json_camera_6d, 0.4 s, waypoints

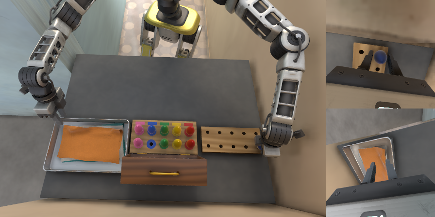R -405 39 698, -4 65 76, 1 -76 65, 28. L 411 154 718, 28 38 88, -10 93 -37, 41. Base. Camera 1561, 2 -37 -93
{"right": {"position": [-0.405, 0.039, 0.698], "rotation": [-0.999, -0.034, -0.018, 0.014, -0.758, 0.652], "gripper": 0.028}, "left": {"position": [0.411, 0.154, 0.718], "rotation": [0.954, -0.013, -0.300, -0.102, 0.925, -0.365], "gripper": 0.041}, "base": [0.000, 0.000, 0.000]}

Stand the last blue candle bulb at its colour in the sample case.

{"right": {"position": [-0.405, 0.039, 0.698], "rotation": [-0.999, -0.034, -0.018, 0.014, -0.758, 0.652], "gripper": 0.028}, "left": {"position": [0.411, 0.154, 0.718], "rotation": [0.953, -0.017, -0.302, -0.102, 0.922, -0.373], "gripper": 0.040}, "base": [0.000, 0.000, 0.000]}
